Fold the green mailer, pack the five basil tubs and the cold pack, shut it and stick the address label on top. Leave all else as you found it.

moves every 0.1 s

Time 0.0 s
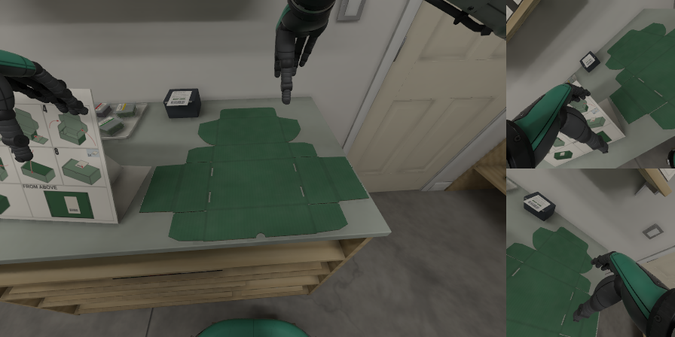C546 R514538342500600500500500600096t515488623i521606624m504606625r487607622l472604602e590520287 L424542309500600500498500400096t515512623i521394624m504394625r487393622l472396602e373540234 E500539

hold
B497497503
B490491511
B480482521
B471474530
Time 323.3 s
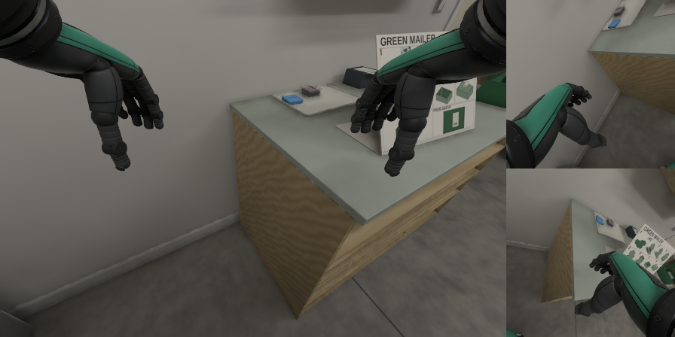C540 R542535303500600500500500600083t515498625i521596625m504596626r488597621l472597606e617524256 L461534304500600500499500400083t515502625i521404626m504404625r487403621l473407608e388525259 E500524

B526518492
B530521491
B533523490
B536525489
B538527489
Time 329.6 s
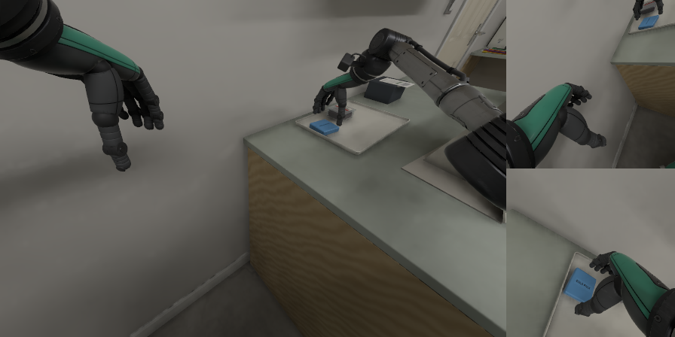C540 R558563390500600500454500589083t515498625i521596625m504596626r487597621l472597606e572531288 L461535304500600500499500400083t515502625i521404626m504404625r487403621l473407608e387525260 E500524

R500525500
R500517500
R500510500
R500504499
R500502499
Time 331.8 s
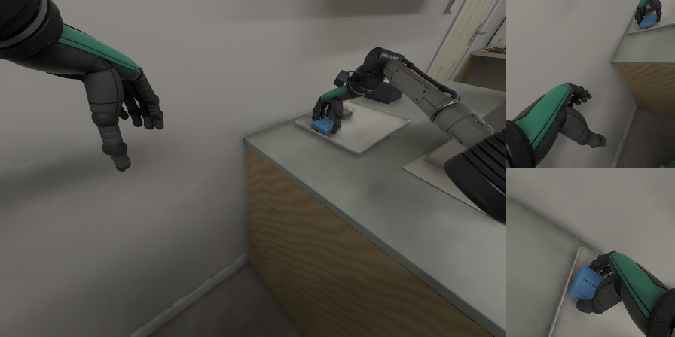C540 R558570390500600500454500589066t516506625i521586625m504587625r487587622l472583609e574535287 L461535304500600500499500400083t515502625i521404626m504404625r487403621l473407608e387525260 E500524

R499468498
R494461493
R489460488500501500500e518489493
R483463480500504500500
R477467472500506500500
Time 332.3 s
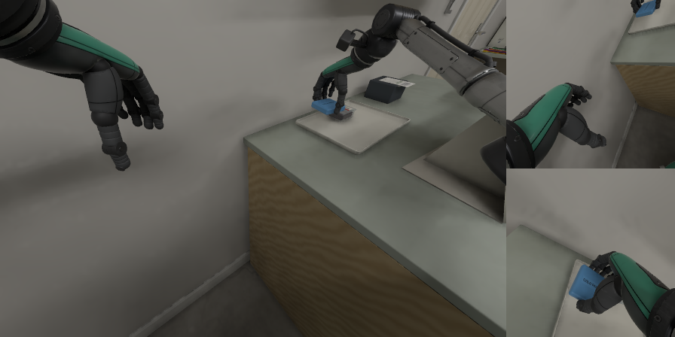C540 R552551384500600500457500590066t516506625i521586625m504587625r487587622l472583609e580528285 L461534304500600500499500400083t515502625i521404626m504404625r487403621l473407608e387525260 E500524

R473467465500510500500
R471466460500514500500t499514499r501498500
R473468456500515500500
R478473452499514500500e520489487
R487481447499512501500e524492484
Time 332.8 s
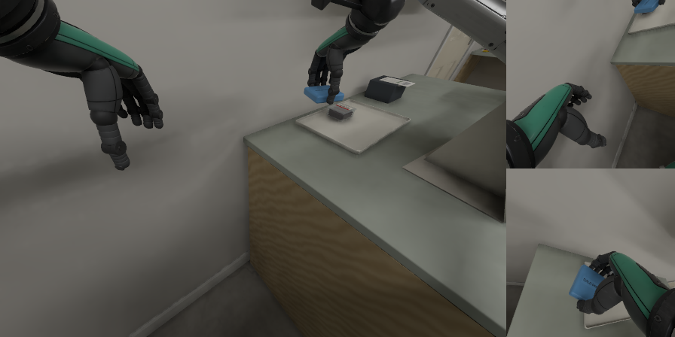C540 R539536361500600501479499598066t515506624i521586625m504587625r488587622l472583609e593525278 L461534304500600500499500400083t515502625i521404626m504404625r487403621l473407608e387524260 E500524

R495490442499509501500e528498480
R500494439499507500500e528499478
R501497437499506500500
R501497437499506500500
R502497437499506500500
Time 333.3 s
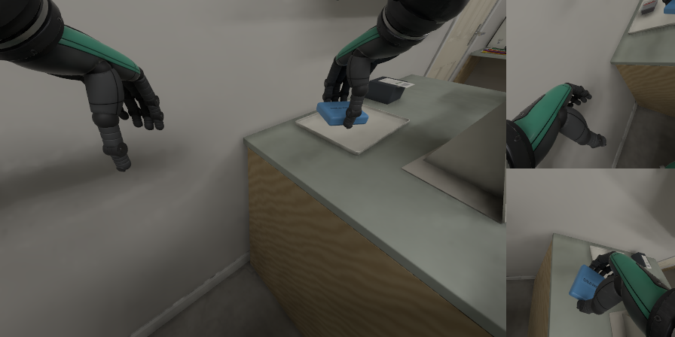C540 R539535329500600501492499600066t515506624i521586625m504587625r488587622l472583609e608525267 L461535304500600500499500400083t515502625i521404626m504404625r487403621l473407608e387525260 E500524

R502497439499505500500
R502498443499505500500e516495480
R502498454498504500500
R501498467498503500500
R500498482
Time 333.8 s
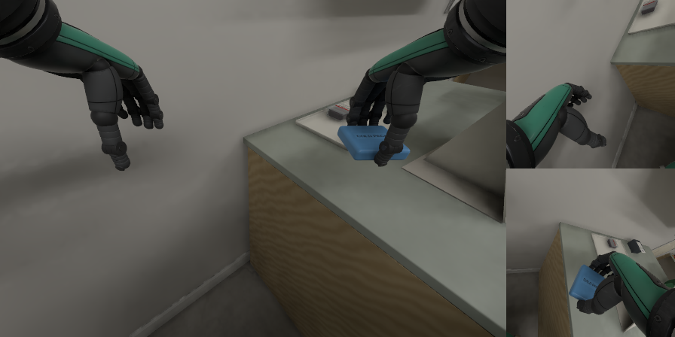C540 R540535305500600501500499600066t515506624i521586625m504587625r488587622l472583609e615524258 L461534304500600500499500400083t515502625i521404626m504404625r487403621l473407608e387525260 E500524

R500498493499501500500
hold
hold
hold
B500499495
B500498485
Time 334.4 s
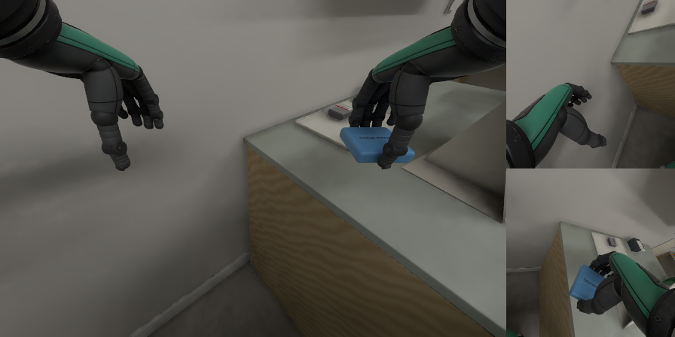C540 R540534304500600500500500600066t515506624i521586625m504587625r488587622l472583609e615523258 L461534304500600500499500400083t515502625i521404626m504404625r487403621l473407608e388525260 E500524

B500496471
B499493458
B498491446
B498490436
B498490429
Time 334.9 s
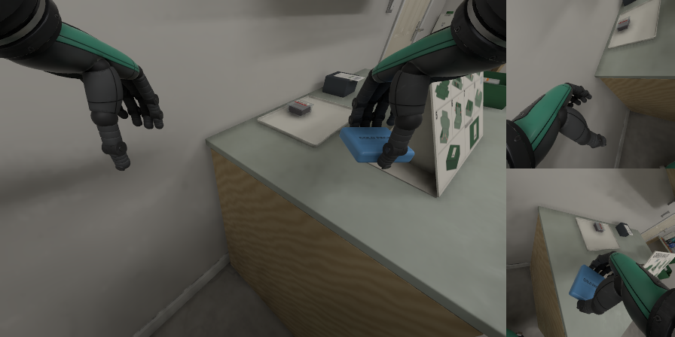C540 R540534304500600500500500600066t515506624i521586625m504587625r488587622l472583609e615523258 L461534304500600500499500400083t515502625i521404626m504404625r487403621l473407608e387525260 E500524

B498489425
B498488423
B498488424
Rt501514500r500498500 B498489429
B498490436
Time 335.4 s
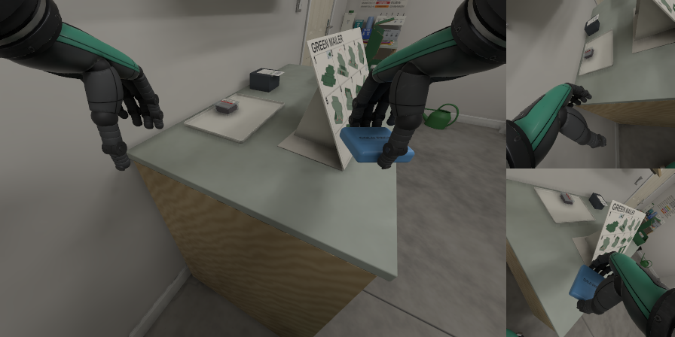C540 R540534304500600500500500600066t515506624i521586625m504587625r488587622l472583609e615523258 L461534304500600500499500400083t515502625i521404626m504404625r487403621l473407608e387525260 E500524

B499491445
B499493456
B500496469
B500498484
B500500491
